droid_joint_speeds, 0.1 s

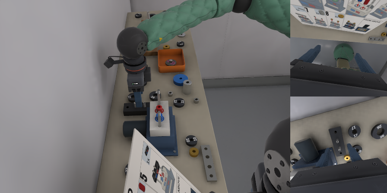R joints 104 41 -97 94 -80 91 -136, 832 -195 68, 0 0 -100, 15 -99 0, 54. L joints 120 61 -89 125 -62 103 -112, 553 264 233, 0 0 -100, 0 -100 0, 110. Torso joints 466. Camera 666 402 633, 18 -72 -67, -98 -17 -8

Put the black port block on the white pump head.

[-0.08, 0.00, -0.02, 0.00, -0.06, -0.06, -0.01, 0.51, 0.00, 0.00, 0.00, -0.01, 0.00, 0.00, 0.00, 0.00, -0.002]
